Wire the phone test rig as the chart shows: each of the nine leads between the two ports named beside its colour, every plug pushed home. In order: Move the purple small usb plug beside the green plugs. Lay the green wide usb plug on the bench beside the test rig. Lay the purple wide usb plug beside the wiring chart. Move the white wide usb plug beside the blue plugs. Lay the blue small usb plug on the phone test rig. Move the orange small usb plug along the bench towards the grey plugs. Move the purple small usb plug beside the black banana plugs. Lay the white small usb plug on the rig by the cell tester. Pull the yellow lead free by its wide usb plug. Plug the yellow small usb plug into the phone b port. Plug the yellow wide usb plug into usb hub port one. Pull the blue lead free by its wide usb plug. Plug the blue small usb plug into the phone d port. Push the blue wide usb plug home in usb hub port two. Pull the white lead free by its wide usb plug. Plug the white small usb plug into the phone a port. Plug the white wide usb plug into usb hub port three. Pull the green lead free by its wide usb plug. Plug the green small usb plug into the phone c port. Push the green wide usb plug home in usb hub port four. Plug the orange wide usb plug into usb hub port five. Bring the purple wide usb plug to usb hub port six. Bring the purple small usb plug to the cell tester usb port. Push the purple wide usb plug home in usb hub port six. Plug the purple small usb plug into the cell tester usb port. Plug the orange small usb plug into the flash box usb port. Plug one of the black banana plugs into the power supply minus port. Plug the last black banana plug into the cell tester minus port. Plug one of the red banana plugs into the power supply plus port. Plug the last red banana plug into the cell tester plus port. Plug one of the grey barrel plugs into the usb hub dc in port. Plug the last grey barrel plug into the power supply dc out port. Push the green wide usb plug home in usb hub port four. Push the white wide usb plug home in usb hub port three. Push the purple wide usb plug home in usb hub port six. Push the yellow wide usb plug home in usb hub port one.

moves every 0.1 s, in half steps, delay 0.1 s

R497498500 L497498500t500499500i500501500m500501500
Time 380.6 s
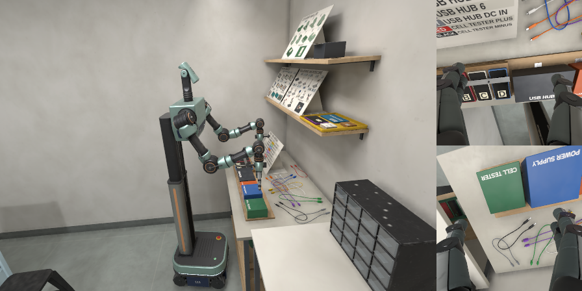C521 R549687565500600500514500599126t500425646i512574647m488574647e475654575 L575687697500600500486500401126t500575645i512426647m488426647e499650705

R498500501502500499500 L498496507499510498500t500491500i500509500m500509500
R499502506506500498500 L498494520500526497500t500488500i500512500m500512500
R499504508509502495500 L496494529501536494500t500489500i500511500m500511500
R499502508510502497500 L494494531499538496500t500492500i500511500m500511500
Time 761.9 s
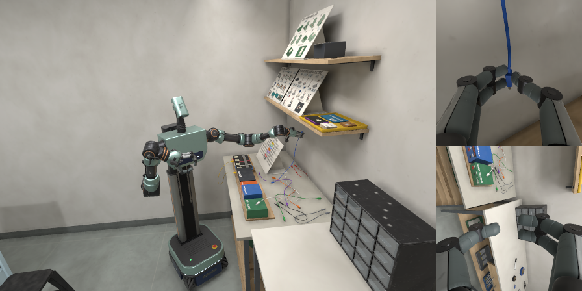C521 R458627513583553518555417495024t500479629i512520631m488520631e389666533 L648646667583529547459477588003t500510645i512490647m488490647e550662692

L496488501
hold
hold
L497498503
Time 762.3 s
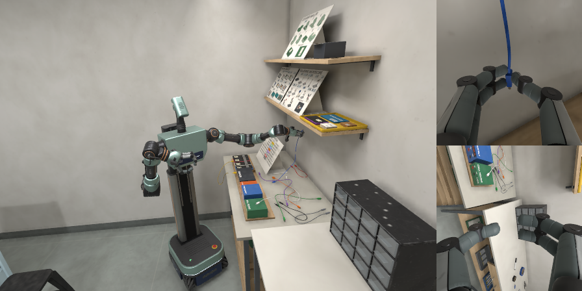C521 R458627513583553518555417495024t500479629i512520631m488520631e389666533 L648645666584528547459477588003t500510645i512490647m488490647e550662692

hold
hold
hold
hold
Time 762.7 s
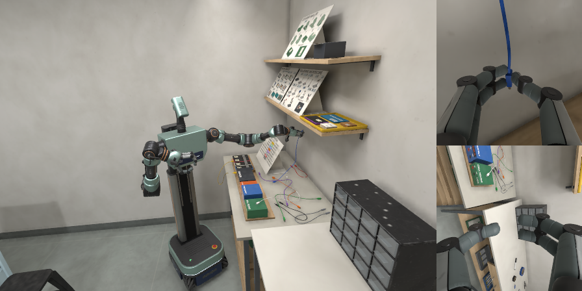C521 R458627513583553518555417495024t500479629i512520631m488520631e389666533 L648645666584528547458477588003t500510645i512490647m488490647e550662692

hold
L496492501
L496488501502500499500
L496480501503500495500
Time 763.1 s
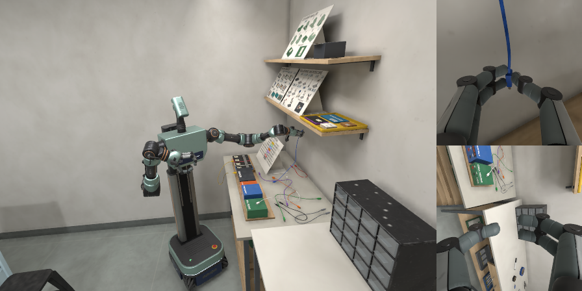C521 R458627513583553518555417495024t500479629i512520631m488520631e389666533 L648644666584528547458477588003t500510645i512490647m488490647e550662691

L494476499503500495500
L494474499505500493500
L494474499505500493500
L496474501504500492500
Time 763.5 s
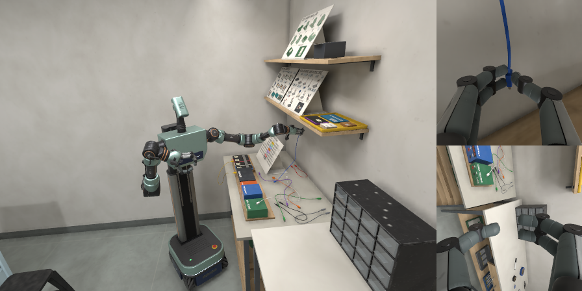C521 R458627513583553518555417495024t500479629i512520631m488520631e389666533 L648640666585523548458476587003t500510645i512490647m488490647e550662690

L496474501502498493500
L494474499504498492500
L496476498505498493500
L496474498504498492500
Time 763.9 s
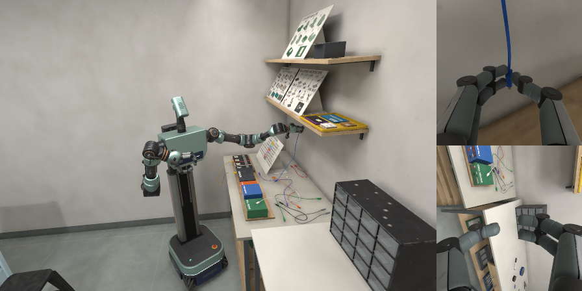C521 R458627513583553518555417495024t500479629i512520631m488520631e389666533 L648635666585518549455476586003t500510645i512490647m488490647e550663688

L493476498504496492500
L493476498505496491500
L495480497505494491500
L493484498504496492500
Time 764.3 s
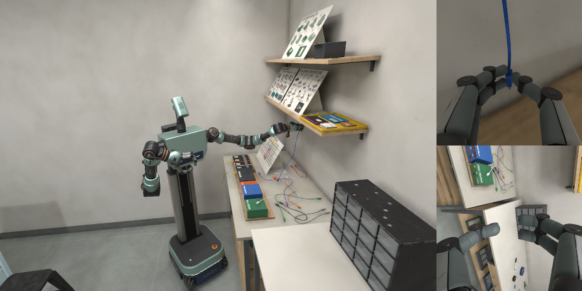C521 R458627513583553518555417495024t500479629i512520631m488520631e389666533 L647630665585511552452476584003t500510645i512490647m488490647e551664685

L492488499501496494500
L493492501500498497500
hold
hold
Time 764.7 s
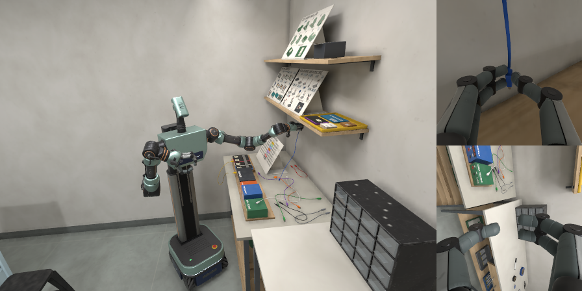C521 R458627513583553518555417495024t500479629i512520631m488520631e389666533 L647629664584508554449477583003t500510645i512490647m488490647e551665682

hold
hold
hold
hold
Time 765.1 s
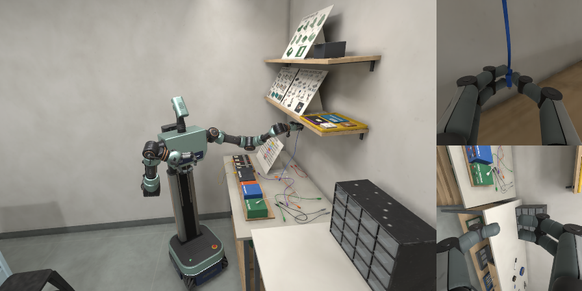C521 R458627513583553518555417495024t500479629i512520631m488520631e389666533 L647629664584508554449477583003t500510645i512490647m488490647e551665682

hold
hold
hold
hold
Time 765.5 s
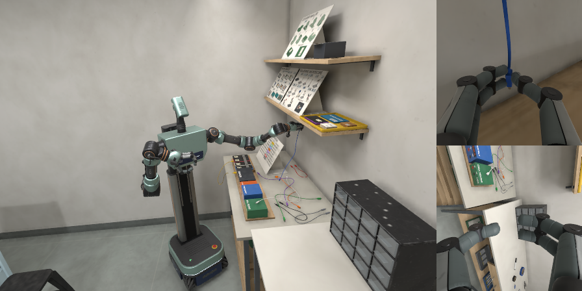C521 R458627513583553518555417495024t500479629i512520631m488520631e389666533 L647629664584508554449477583003t500510645i512490647m488490647e551665682

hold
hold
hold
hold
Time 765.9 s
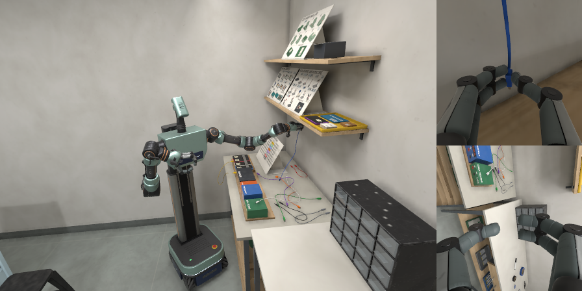C521 R458627513583553518555417495024t500479629i512520631m488520631e389666533 L647629664584508554449477583003t500510645i512490647m488490647e551665682

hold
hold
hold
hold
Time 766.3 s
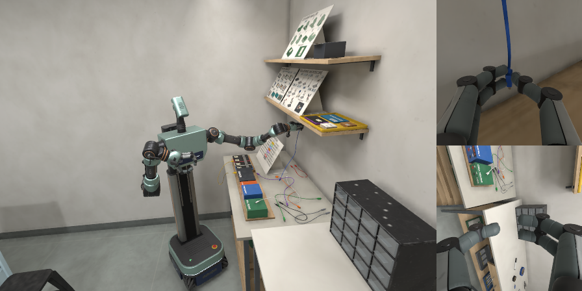C521 R458627513583553518555417495024t500479629i512520631m488520631e389666533 L647629664584508554449477583003t500510645i512490647m488490647e551665682

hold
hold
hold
L496496501502500499500
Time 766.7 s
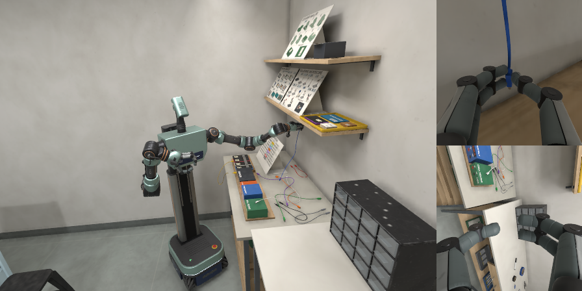C521 R458627513583553518555417495024t500479629i512520631m488520631e389666533 L647629664584508554449477583003t500510645i512490647m488490647e551665682

L498494501502500496500
L498492501505500493500
L500490500505500491500
L500486500505500491500
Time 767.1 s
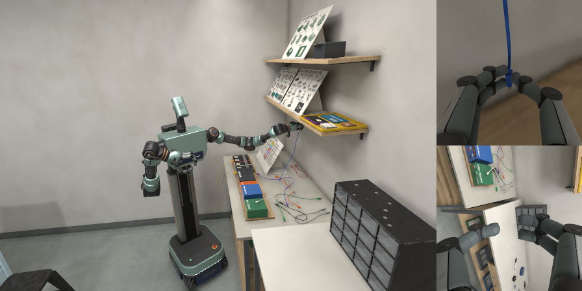C521 R458627513583553518555417495024t500479629i512520631m488520631e389666533 L647628664584504554449476582003t500510645i512490647m488490647e550666682

L503484500507500489500
L504482502508500485500
L504482502510500484500
L503482500510500484500
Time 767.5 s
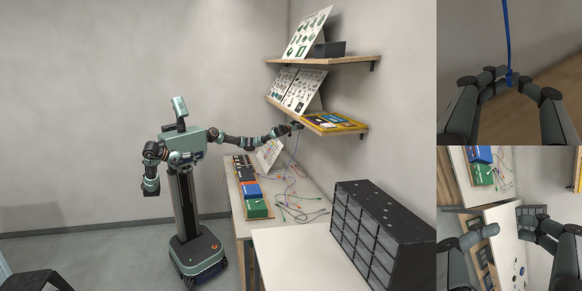C521 R458627513583553518555417495024t500479629i512520631m488520631e389666533 L649625664584494554446477581003t500510645i512490647m488490647e550667682

L504482499510500484500
L504480499512500483500
L504480499512500483500
L504480502510500484500
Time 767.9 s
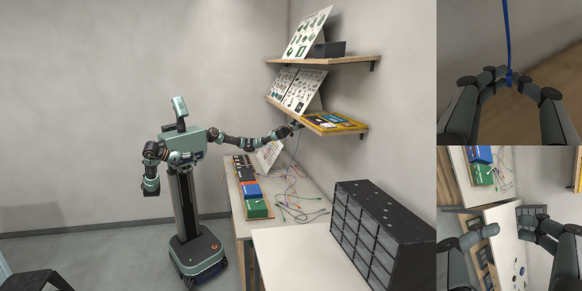C521 R458627513583553518555417495024t500479629i512520631m488520631e389666533 L650621664582480553444477579003t500510645i512490647m488490647e550668682

L504480502510500484500
L503482500508500485500
L503484500508502485500
L501486502507502489500
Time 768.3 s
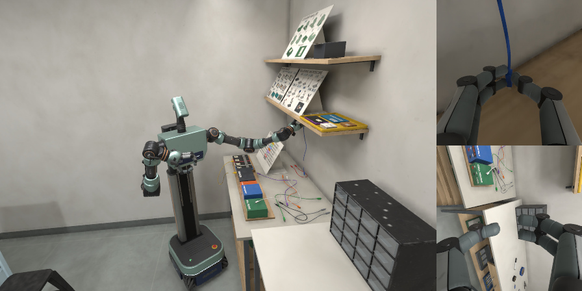C521 R458627513583553518555417495024t500479629i512520631m488520631e389666533 L652617664580468551441478578003t500510645i512490647m488490647e549669681

L500488500506500492500
L498490501505500493500
L498492501503500495500
hold
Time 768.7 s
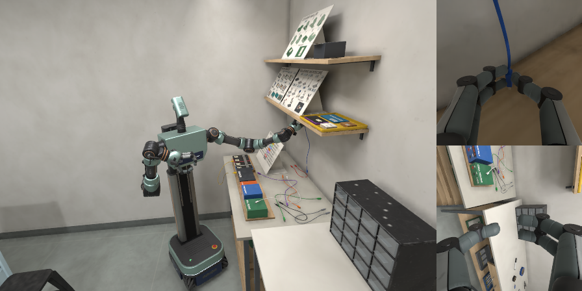C521 R458627513583553518555417495024t500479629i512520631m488520631e389666533 L653615663578461549440478577003t500510645i512490647m488490647e549669680

L496496501
hold
hold
hold
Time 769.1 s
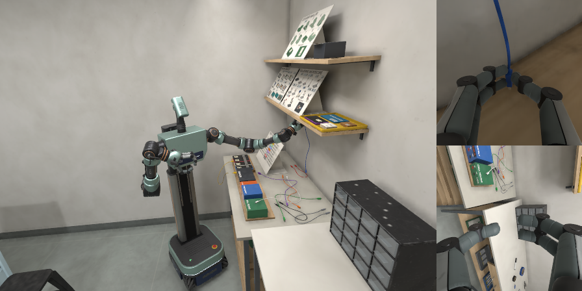C521 R458627513583553518555417495024t500479629i512520631m488520631e389666533 L653615663578460549440478577003t500510645i512490647m488490647e549669680

hold
hold
hold
hold
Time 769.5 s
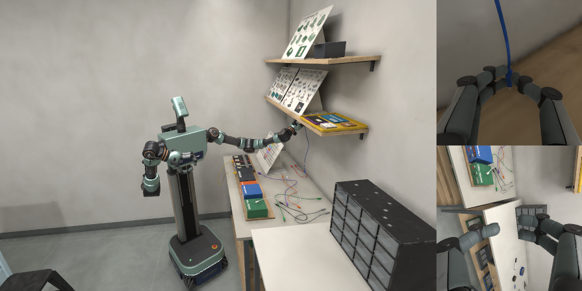C521 R458627513583553518555417495024t500479629i512520631m488520631e389666533 L653615663578460549440478577003t500510645i512490647m488490647e549669680

hold
hold
hold
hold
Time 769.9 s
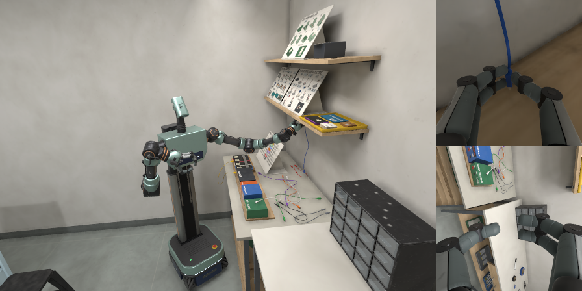C521 R458627513583553518555417495024t500479629i512520631m488520631e389666533 L653615663578460549440478577003t500510645i512490647m488490647e549669680

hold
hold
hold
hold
